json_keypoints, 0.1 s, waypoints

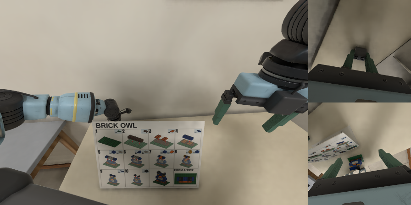R 397 -171 359, 0 0 -100, 0 -100 0, 110. L 507 290 17, 0 0 -100, -78 -63 0, 31. Base. Camera 194 16 567, 74 15 -65, 19 -98 0
{"right": {"points": [397.2, -170.7, 479.3, 397.1, -105.7, 359.3, 397.3, -235.7, 359.3]}, "left": {"points": [506.2, 289.8, 136.5, 486.8, 273.6, 16.5, 526.3, 305.5, 16.6]}, "base": [0.0, 0.0, 0.000]}

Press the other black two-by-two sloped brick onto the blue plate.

{"right": {"points": [397.3, -171.0, 478.3, 397.3, -106.0, 358.3, 397.3, -236.0, 358.3]}, "left": {"points": [505.3, 290.7, 156.5, 490.9, 276.6, 36.5, 522.3, 302.5, 36.6]}, "base": [0.1, 0.0, 0.000]}
